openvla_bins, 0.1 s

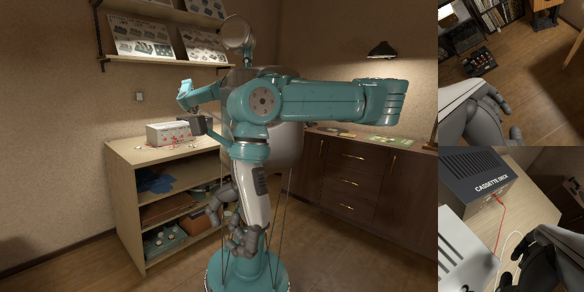R -205 -238 1639, -22 97 7, 68 10 72, 13, tips 18 28 106, 17 67 108, 6 44 74. L 2 149 361, -51 74 43, -57 -67 48, 12, tips 17 -28 106, 17 -66 108, 6 -44 74. Base. Camera 1276, 1 -96 -29

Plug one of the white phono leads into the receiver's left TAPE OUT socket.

115 125 127 144 123 127 34 128 128 128 128 128 128 128 128 128 128 128 128 128 128 128 32 128 128 128 128 128 128 128 128 128 128 128 128
